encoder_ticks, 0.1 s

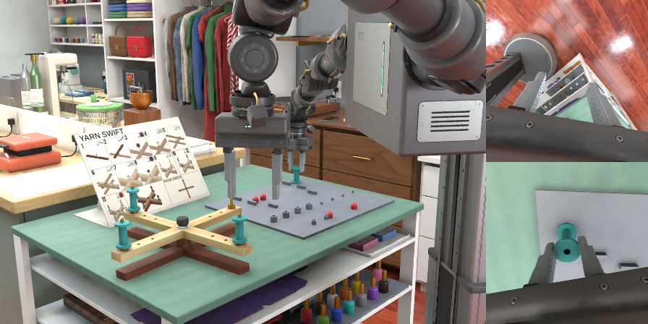R joints 13 77 -109 23 8 54 47, 102 -891 66, 0 0 -100, -81 59 1, 33. L joints 120 40 -113 134 -72 14 76, 401 259 335, 0 0 -100, 96 -27 0, 60. Torso joints 896. Base. Camera 509 1137 600, -10 -97 -24, -99 11 -1
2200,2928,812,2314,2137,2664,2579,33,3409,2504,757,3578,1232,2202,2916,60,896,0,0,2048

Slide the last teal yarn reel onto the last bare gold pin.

2313,2975,708,2399,2121,2631,2563,0,3409,2505,757,3577,1232,2201,2915,60,896,0,0,2048
